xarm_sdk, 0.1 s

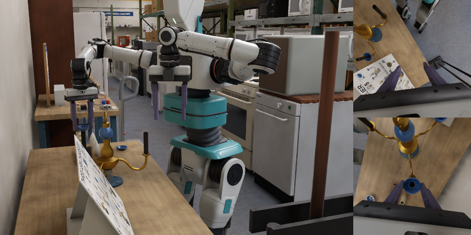R 459 -235 209, 0 0 -100, 99 -12 0, 57. L 380 259 329, 0 0 -100, -71 71 0, 78. Base. Camera 1129 1210 597, -62 -76 -22, -77 63 0
right.set_servo_cartesian([458.9, -235.3, 208.6, -180.0, -0.1, 83.0])
right.set_gripper_position(377)
left.set_servo_cartesian([379.9, 259.4, 328.6, -179.9, 0.0, -135.1])
left.set_gripper_position(517)
base.move(0.0, 0.0, 0.0)

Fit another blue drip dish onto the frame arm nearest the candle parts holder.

right.set_servo_cartesian([458.9, -235.3, 203.6, -180.0, -0.1, 83.0])
right.set_gripper_position(335)
left.set_servo_cartesian([379.9, 259.5, 328.7, -179.8, 0.0, -135.1])
